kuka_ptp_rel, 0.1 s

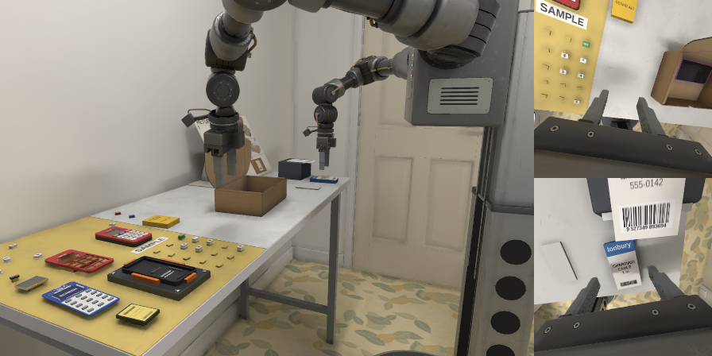R joints 97 62 -122 112 -65 -6 -40, 419 -434 70, 0 0 -100, -3 -100 0, 84. L joints 105 38 -122 103 -52 8 -29, 546 251 147, 9 -21 -97, -6 -98 21, 50. Torso joints 785. Base. Camera 185 1013 308, 31 -93 -20, -95 -32 0

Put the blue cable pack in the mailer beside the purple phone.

R: PTP_REL {A1 -0.05, A2 0.04, A3 -0.01, A4 -0.10, A5 0.08, A6 0.05, A7 -0.24}
